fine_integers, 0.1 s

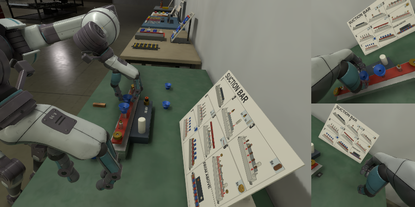R 890 -282 184, 1 0 -100, 96 27 0, 38, tips 21 29 153, 34 87 155, 9 87 154. L 779 104 128, 1 0 -100, -90 -43 -1, 25, tips 21 -33 153, 35 -79 154, 9 -77 154. Base. Camera 1069 -444 497, -25 80 -54, 94 33 5
88978,-28194,18421,18940,24985,21,3778,2108,2894,15308,3372,8713,15465,925,8711,15401,77923,10437,12759,-26533,16700,-88,2532,2127,-3252,15276,3490,-7920,15442,934,-7728,15395,0,0,0

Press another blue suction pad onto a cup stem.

89173,-28187,18283,18949,24997,2,3773,2099,2907,15309,3347,8743,15477,922,8718,15397,78025,10442,12413,-26532,16738,58,1299,2127,-3157,15276,3490,-7921,15442,879,-7679,15395,11,-16,-3
